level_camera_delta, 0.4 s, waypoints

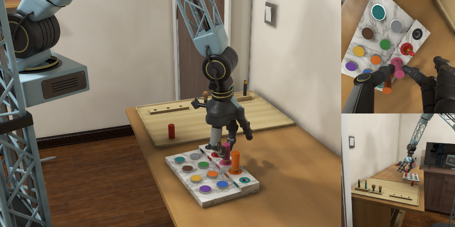R 143 608 1093, 8 99 9, 59 -12 80, 15, tips 0 -19 174, 30 99 175, 0 19 177, -30 99 175. Camera 690, -2 41 91, 100 4 0

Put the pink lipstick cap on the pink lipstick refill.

R501500502498500501504t500498500i500500500m500502500r500500500
